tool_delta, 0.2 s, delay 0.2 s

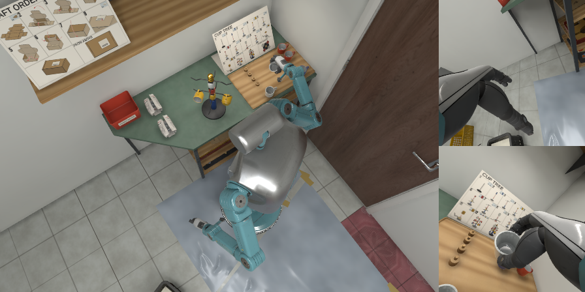R 287 1605 1140, -23 92 31, -31 -37 88, 51, tips 15 12 124, 24 79 125, 7 78 125. L -165 1852 216, 0 100 0, 89 0 -46, 96, tips 15 12 123, 21 -106 124, 4 -106 125. Base. Camera 2586, -3 93 36, 100 3 0

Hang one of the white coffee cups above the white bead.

R595537468486482479485t501517498i499492499m500492498 Li500500500m500500500 B500500500
